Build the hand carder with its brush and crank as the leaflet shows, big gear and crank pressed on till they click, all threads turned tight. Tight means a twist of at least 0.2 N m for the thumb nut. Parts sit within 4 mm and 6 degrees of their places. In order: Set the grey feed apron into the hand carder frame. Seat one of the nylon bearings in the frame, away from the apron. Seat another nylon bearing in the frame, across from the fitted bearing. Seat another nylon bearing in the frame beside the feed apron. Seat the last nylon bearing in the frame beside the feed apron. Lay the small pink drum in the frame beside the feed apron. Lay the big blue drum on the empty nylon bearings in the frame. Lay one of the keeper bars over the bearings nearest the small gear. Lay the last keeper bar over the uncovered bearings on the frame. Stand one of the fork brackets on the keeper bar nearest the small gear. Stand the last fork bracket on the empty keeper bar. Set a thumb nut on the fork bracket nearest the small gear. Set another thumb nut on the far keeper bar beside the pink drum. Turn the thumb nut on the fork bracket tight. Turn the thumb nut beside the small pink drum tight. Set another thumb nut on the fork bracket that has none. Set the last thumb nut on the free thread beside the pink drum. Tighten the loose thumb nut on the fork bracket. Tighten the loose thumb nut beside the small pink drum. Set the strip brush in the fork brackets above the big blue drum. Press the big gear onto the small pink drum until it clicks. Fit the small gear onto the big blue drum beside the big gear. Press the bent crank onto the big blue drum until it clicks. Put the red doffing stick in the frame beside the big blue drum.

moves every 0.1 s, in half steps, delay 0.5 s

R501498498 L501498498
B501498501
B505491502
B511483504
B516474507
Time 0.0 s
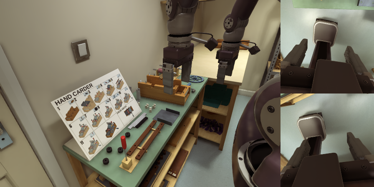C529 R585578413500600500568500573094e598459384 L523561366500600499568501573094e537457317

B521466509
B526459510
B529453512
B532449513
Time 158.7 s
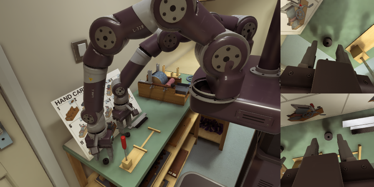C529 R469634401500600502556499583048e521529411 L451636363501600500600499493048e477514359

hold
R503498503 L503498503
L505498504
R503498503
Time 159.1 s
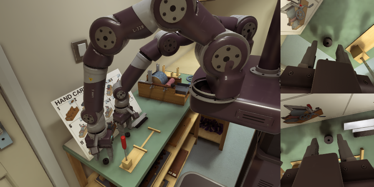C529 R469637401499600501556499583048e521533412 L451637363501600500600499493048e477514359

hold
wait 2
R510510495498498499490 L502512501500500500490
R516522491496496499500e497512497 L501528503e494516500
R513528494 L501534503501500503500
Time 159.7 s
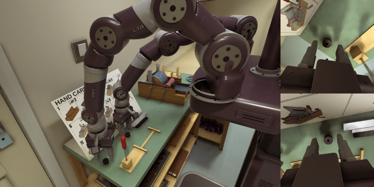C529 R469637401499600501556499583048e521533412 L451637363501600500600499494048e477514359

R507526498 L502528501
R504514500 L503514499
R504504500500500500462 L504504500500500500462
hold
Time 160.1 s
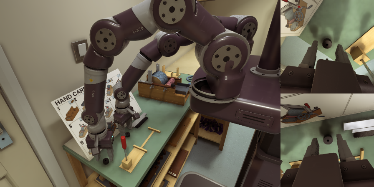C529 R470638401500600500556500583037e521534412 L451639363501600500600499493038e477516359

hold
hold
R504496501 L501494503500498500500
R509478506500498500500 L502474512500494500500
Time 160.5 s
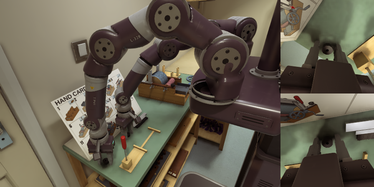C529 R471643400500600500555500584026e520538411 L451644363500600500600500494026e476521360

R518458514500494500500 L506450524500488500500
R540444531500484500500 L510432547500474500500
R560438545500476500500 L513422572500462500500
R567434552500472500500 L514416585500456500500
R570434558501470498500 L513414587503454499500
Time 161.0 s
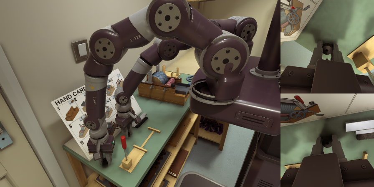C529 R472643400500600500555500584025e520537411 L451643364500600500600500495024e476521360

R570434558501470498500 L511416586503454499500
R570432556501470498500 L511416586503454499500
R570432556501470498500 L513414587503454499500
R570434556501470498500 L512414589503454499500
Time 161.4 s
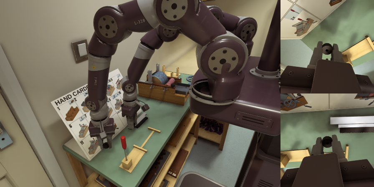C529 R480631407499600499543501590025e521520415 L452629375499600500599501516024e480509366

R567440552501472498500 L512414589501454498500
R561446548501474498500 L513414587501454498500
R545458537501480498500 L513418582503456499500
R531470525501486498500 L511428575503460499500
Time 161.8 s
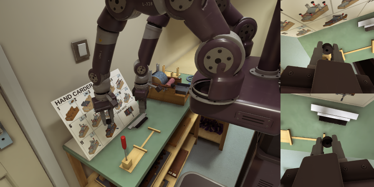C529 R494617420499600499522501598025e527500422 L454611393499600500587501549024e488496376

R518484514 L508444557503468499500
R507494503501498498500 L506460539501478498500
L503478520500488500500
R501498498
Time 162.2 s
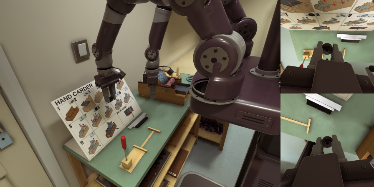C529 R507604431499600499502501600025e536485430 L456593412499600500566501575024e496487383

hold
hold
hold
hold
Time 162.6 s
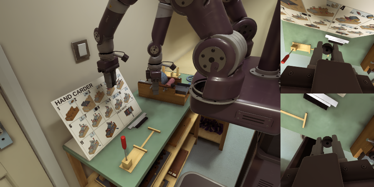C529 R510602433500600499498501600025e539481432 L457582423499600500549500587024e500483387

hold
L503500499
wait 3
B500498500
B500490500
B500479500
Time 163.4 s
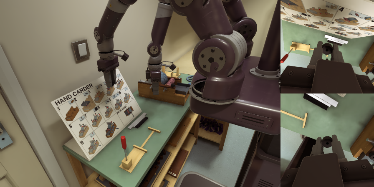C529 R510602433500600499498501600025e539481432 L457582423499600500548500588024e500483387

B501467500
L508496507 B501457500
B501449501
B501442501
B501437500
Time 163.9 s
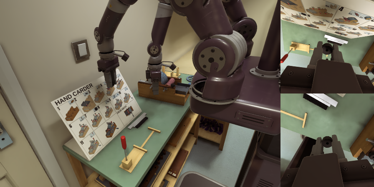C529 R510602434500600499498501600025e540481434 L458582424499600501548500588024e501483389

B501434500
B501433500
B501434500
B500437500
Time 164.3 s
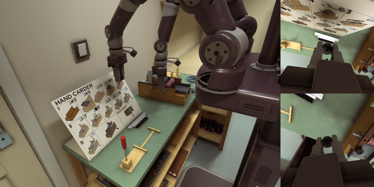C529 R520602449500600499498501600025e550481448 L467582439499600500548500588024e511483403

B500443501
B501450501
B501458500
B501467500
